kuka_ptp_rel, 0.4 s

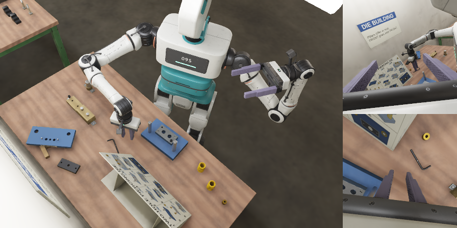R joints 78 39 -79 100 -98 94 58, 466 -172 91, 0 1 -100, 3 -100 -1, 35. L joints 29 53 52 130 -53 92 -8, 282 251 491, 51 -85 -15, -85 -47 -22, 128. Torso joints 403. Base. Camera 1012 154 1283, -53 -12 -84, -32 94 7

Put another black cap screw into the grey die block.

R: PTP_REL {A1 -0.60, A2 12.34, A3 1.14, A4 0.22, A5 1.40, A6 -1.31, A7 -27.85}
